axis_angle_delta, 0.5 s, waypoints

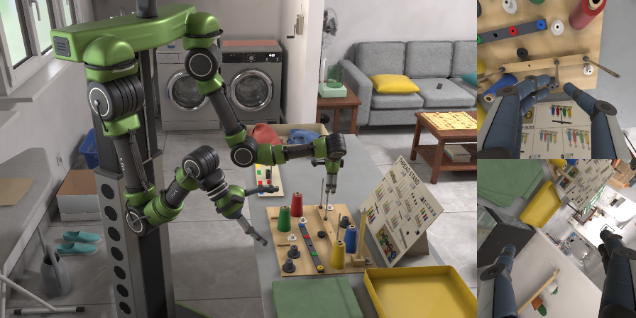R 540 -169 1231, 62 61 -49, -20 73 65, 126, tips 0 -75 146, 12 74 147, -12 74 147. L 505 477 974, 0 -1 -100, -37 93 0, 20, tips 0 19 146, 12 -18 146, -12 -18 147. Base. Camera 1007 -1124 1932, -45 77 -45, 87 50 0

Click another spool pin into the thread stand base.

right position: 0.0 0.0 0.0; index: 0.0 0.0 0.0; middle: 0.0 0.0 0.0
left position: 0.0 0.0 -9.2; rotation: 0.65 -0.76 -0.08 0.1; gripper: 2.0; thumb: 0.0 0.0 0.0; index: 0.0 0.0 0.0; middle: 0.0 0.0 0.0
base: 0.0 0.0 0.0
